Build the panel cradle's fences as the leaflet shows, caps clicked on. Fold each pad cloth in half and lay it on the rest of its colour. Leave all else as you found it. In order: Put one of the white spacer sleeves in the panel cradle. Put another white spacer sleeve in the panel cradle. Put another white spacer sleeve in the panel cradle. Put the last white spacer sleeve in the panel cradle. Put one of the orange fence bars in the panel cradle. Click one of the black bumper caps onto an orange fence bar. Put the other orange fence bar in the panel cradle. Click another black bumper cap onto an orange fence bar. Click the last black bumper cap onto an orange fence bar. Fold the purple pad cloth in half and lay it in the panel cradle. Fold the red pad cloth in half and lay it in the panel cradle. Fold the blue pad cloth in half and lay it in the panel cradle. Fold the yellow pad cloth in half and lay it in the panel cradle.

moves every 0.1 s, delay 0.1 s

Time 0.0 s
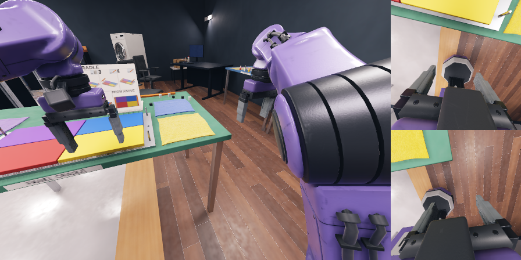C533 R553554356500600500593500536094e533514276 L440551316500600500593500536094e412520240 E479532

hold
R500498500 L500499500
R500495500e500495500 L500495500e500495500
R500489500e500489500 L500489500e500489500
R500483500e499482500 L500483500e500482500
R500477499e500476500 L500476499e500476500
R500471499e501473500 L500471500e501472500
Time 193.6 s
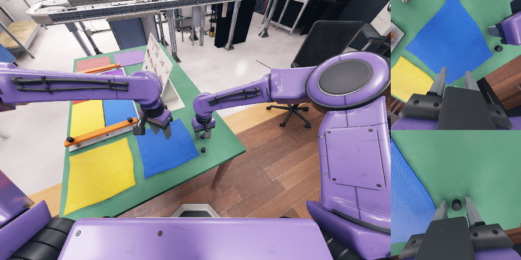C554 R510638341500600500596500529044e567535301 L469607323500600500590500456044e401527281 E500554

hold
R500500500500500501460
R500500500500500501460
R500500500500500500460
R500500500500500500490
R500500500500500500490
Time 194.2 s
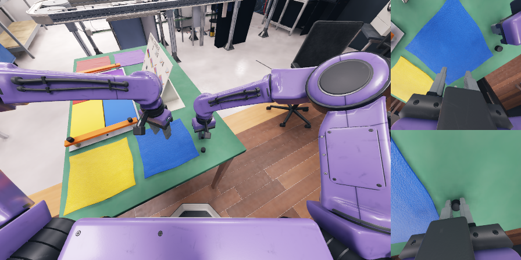C554 R510638341500600500596501529021e567536301 L469607323500600500590500456044e401527281 E500554

R500500500500500500490
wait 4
R500494500
R501488500
R502479500e509491494
R504472500e511488492
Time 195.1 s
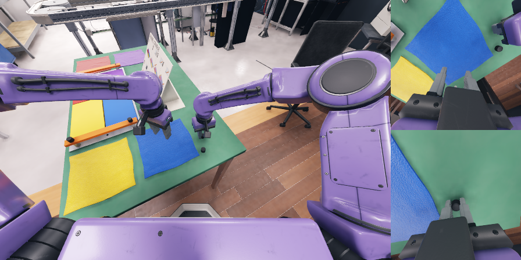C554 R510636341500600500596500529021e567535300 L469607323500600500590500456044e401527281 E500554

R507466500500501500500e513486489
R510463500500503500500e514483487
R514462500500505500500e516482484
R518462499500506500500e518482483 L501500500
R522464498500507500500e520482482 L508503499
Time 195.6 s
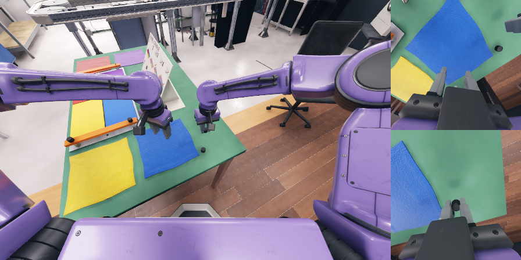C554 R514624341500600500597500526021e572529296 L469607323500600500590500456044e401527281 E500554

R527465497500507500500e523483480 L517507498
R532466496500507499500e526484478 L529512497
R536467495500507499500 L539517497
R540469494499507499500 L550522497
R544471493499507500500 L557525496e551502529
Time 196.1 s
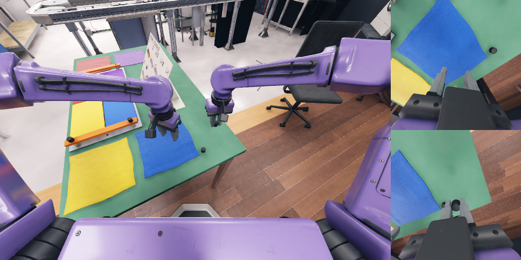C554 R525610339500600501599500517021e581523288 L478611323500600500590500456044e407526285 E500554

R549474492499507500500 L559526495e553505528
R553476491500507500500 L556525495e550508525
R558479490500507499500 L548523496500501499500
R560482490500507499500 L540520498500503499500
R557486490500506499500e537505468 L531517499500508499500
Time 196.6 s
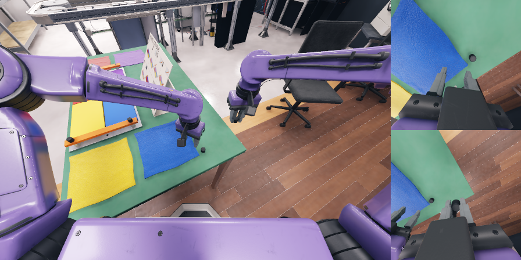C554 R544601336500600501600500507021e595519277 L498620321499600500590501456044e426528295 E500554

R552489491499505500500e534508472 L525515500500514499500
R543493493499504499500e528509477 L521514500500518499500
R534496495e520507482 L518512500500521500500
R522498497500502499500 L515511501501521500500
L512509500500521500500
